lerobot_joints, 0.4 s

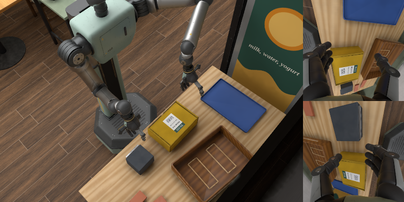R joints 2 -9 7 127 -19 -109 -172, 488 -219 171, 32 1 -95, -95 -2 -32, 59, tips 0 -39 145, 23 38 146, 0 37 147, -23 38 146. L joints 105 43 -121 120 -60 -18 -16, 523 198 194, 33 -2 -94, 94 2 33, 110, tips 0 65 145, 23 -62 147, 0 -63 147, -23 -63 146. Torso joints 790. Base. Camera 1070 -594 1646, -40 34 -85, 71 70 -5
{"right_j1.pos": 1.6, "right_j2.pos": -9.3, "right_j3.pos": 6.6, "right_j4.pos": 126.6, "right_j5.pos": -18.8, "right_j6.pos": -109.2, "right_j7.pos": -172.4, "right_grip.pos": 47, "right_thumb_x.pos": 0.0, "right_thumb_y.pos": -39.5, "right_thumb_z.pos": 145.1, "right_index_x.pos": 23.0, "right_index_y.pos": 37.8, "right_index_z.pos": 146.2, "right_middle_x.pos": 0.0, "right_middle_y.pos": 37.5, "right_middle_z.pos": 146.5, "right_ring_x.pos": -23.0, "right_ring_y.pos": 37.9, "right_ring_z.pos": 146.3, "left_j1.pos": 105.5, "left_j2.pos": 42.6, "left_j3.pos": -120.8, "left_j4.pos": 119.5, "left_j5.pos": -60.0, "left_j6.pos": -17.9, "left_j7.pos": -16.3, "left_grip.pos": 87, "left_thumb_x.pos": 0.0, "left_thumb_y.pos": 64.6, "left_thumb_z.pos": 144.8, "left_index_x.pos": 23.0, "left_index_y.pos": -62.5, "left_index_z.pos": 146.8, "left_middle_x.pos": 0.0, "left_middle_y.pos": -62.7, "left_middle_z.pos": 146.9, "left_ring_x.pos": -23.0, "left_ring_y.pos": -63.1, "left_ring_z.pos": 146.4, "t1.pos": 789.6, "forward.pos": 0.0, "left.pos": 0.0, "turn_left.pos": 0.0}

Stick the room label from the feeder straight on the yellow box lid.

{"done": true}
